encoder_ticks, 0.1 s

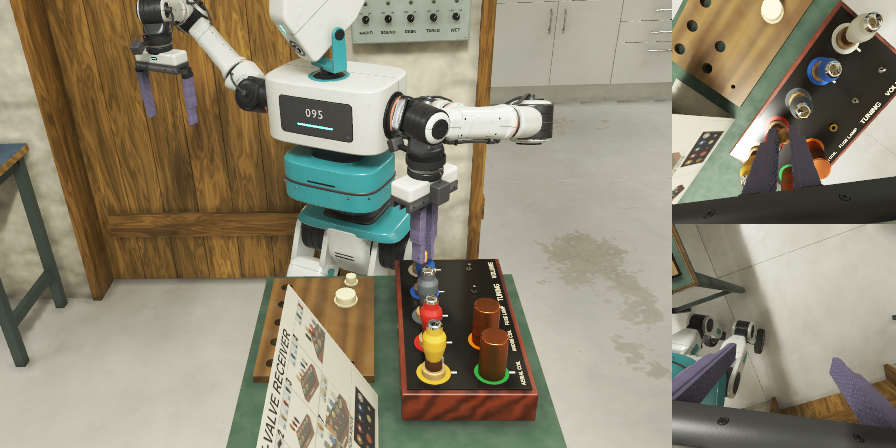R joints 24 126 10 118 -42 102 -151, 254 -359 1145, 0 0 -100, 0 -100 0, 128. L joints 127 66 -109 92 -75 104 97, 442 409 1049, 0 0 -100, -95 31 0, 15. Torso joints 325. Base. Camera 1426 815 1724, -74 -45 -50, -49 87 -5
2316,3487,2163,3394,1571,3205,328,128,3490,2795,802,3091,1197,3226,3152,15,325,0,0,2048

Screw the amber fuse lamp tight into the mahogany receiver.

2316,3487,2164,3394,1571,3204,329,128,3526,2887,805,3127,1170,3281,3215,11,325,0,0,2048
